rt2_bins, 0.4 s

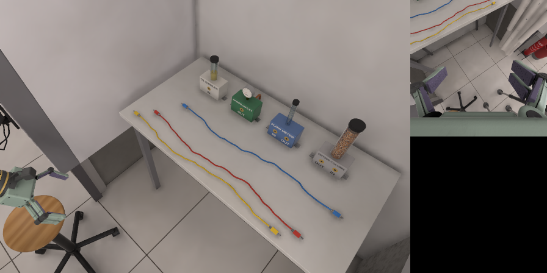R 485 113 289, 54 -38 -75, -54 -84 4, 120. Base. Camera 544 -399 1026, 41 43 -80, 72 -69 0

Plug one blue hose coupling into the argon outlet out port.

0 128 128 128 128 128 128 0 169 97 141
